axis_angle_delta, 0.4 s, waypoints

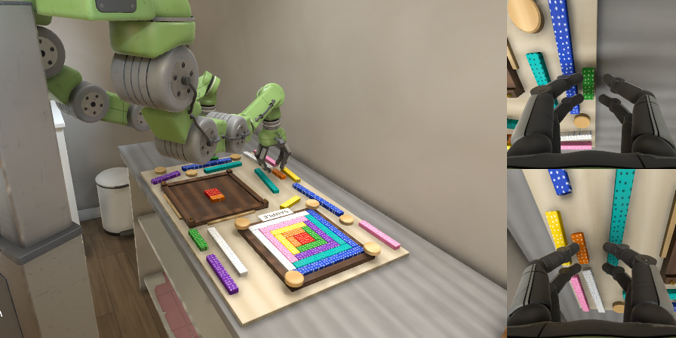R 679 -130 60, 14 -5 -99, -80 58 -15, 34, tips 18 -25 146, 18 25 146, -18 25 146, -18 -25 146. L 646 141 56, -1 0 -100, 49 87 -1, 27, tips 18 23 146, 18 -20 146, -18 -20 146, -18 20 146. Base. Camera -375 -681 594, 78 47 -42, 53 -84 5

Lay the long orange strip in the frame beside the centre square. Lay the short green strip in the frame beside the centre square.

right position: 2.7 -0.5 -1.6; rotation: -0.36 -0.04 0.93 9.1; gripper: 3.3; thumb: 0.0 0.1 0.0; index: 0.0 0.0 0.0; middle: 0.0 0.0 0.0; ring: 0.0 0.0 0.0
left position: 0.2 0.0 -1.3; rotation: -0.14 -0.57 0.81 0.9; gripper: 2.9; thumb: 0.0 -0.1 0.0; index: 0.0 -0.3 0.1; middle: 0.0 -0.3 0.1; ring: 0.0 0.3 0.1
base: 0.0 0.0 0.0
